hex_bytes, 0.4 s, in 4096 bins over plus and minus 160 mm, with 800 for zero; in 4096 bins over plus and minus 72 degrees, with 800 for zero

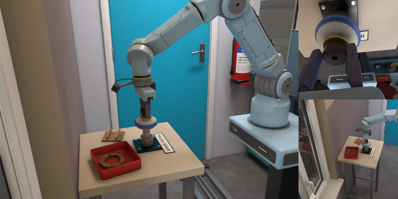R -32 304 802, 0 100 0, -34 0 94, 43. Camera 442, -1 32 95, 100 4 0

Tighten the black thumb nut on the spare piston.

88D7D17F78018023CD679
